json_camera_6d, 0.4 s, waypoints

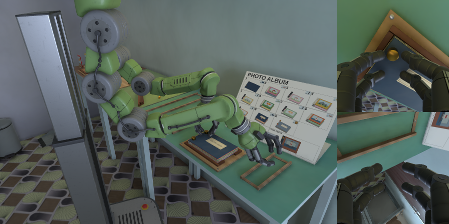R 354 151 766, 71 65 25, 62 -76 21, 30, tips 18 -23 147, 18 22 146, -18 22 146, -18 -23 146. L 175 91 1034, 2 92 38, 94 11 -32, 24, tips 19 20 146, 18 -20 146, -18 -20 147, -18 20 146. Base. Camera 611, -5 -89 -46
{"right": {"position": [0.354, 0.151, 0.766], "rotation": [-0.329, -0.002, 0.944, 0.618, -0.756, 0.214], "gripper": 0.030, "thumb": [0.018, -0.023, 0.147], "index": [0.018, 0.022, 0.146], "middle": [-0.018, 0.022, 0.146], "ring": [-0.018, -0.023, 0.146]}, "left": {"position": [0.175, 0.091, 1.034], "rotation": [0.337, -0.368, 0.866, 0.941, 0.110, -0.320], "gripper": 0.024, "thumb": [0.019, 0.020, 0.146], "index": [0.018, -0.020, 0.146], "middle": [-0.018, -0.020, 0.147], "ring": [-0.018, 0.020, 0.146]}, "base": [0.000, 0.000, 0.000]}

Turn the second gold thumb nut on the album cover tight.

{"right": {"position": [0.354, 0.151, 0.766], "rotation": [-0.329, -0.001, 0.944, 0.618, -0.756, 0.215], "gripper": 0.030, "thumb": [0.018, -0.023, 0.147], "index": [0.018, 0.023, 0.146], "middle": [-0.018, 0.022, 0.146], "ring": [-0.018, -0.023, 0.146]}, "left": {"position": [0.189, 0.090, 1.035], "rotation": [-0.525, -0.284, 0.802, 0.845, -0.285, 0.452], "gripper": 0.023, "thumb": [0.019, 0.020, 0.146], "index": [0.018, -0.020, 0.146], "middle": [-0.018, -0.020, 0.147], "ring": [-0.018, 0.020, 0.146]}, "base": [0.000, 0.000, 0.000]}
